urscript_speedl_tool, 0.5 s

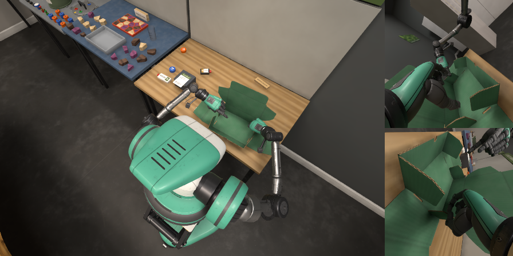R 347 1063 577, 32 84 45, -79 -3 61, 0, tips 15 41 103, 21 51 106, 7 45 61, -10 43 55, -22 42 50. L 128 981 634, 49 87 -5, -63 39 67, 57, tips 15 2 124, 15 -96 125, 6 -44 74, -10 -41 66, -21 -39 59. Base. Camera 1124, -3 88 48, 100 4 0

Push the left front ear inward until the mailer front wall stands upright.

speedl(in_tool([0.000, 0.000, 0.000, 0.00, 0.00, 0.00]), a=5) # right
rq_move(255) # right
set_thumb([0.003, 0.018, -0.012]) # right
set_index([0.000, -0.017, -0.010]) # right
set_middle([0.000, -0.002, 0.004]) # right
set_ring([-0.002, 0.001, 0.001]) # right
set_little([0.001, -0.002, 0.001]) # right
speedl(in_tool([0.016, 0.030, -0.024, 0.14, -0.07, 0.07]), a=5) # left
rq_move(104) # left
set_thumb([0.000, 0.000, 0.000]) # left
set_index([0.000, 0.000, 0.000]) # left
set_middle([0.000, 0.000, 0.000]) # left
set_ring([0.000, 0.000, 0.000]) # left
set_little([0.000, 0.000, 0.000]) # left
set_base([0.000, 0.000, 0.000])
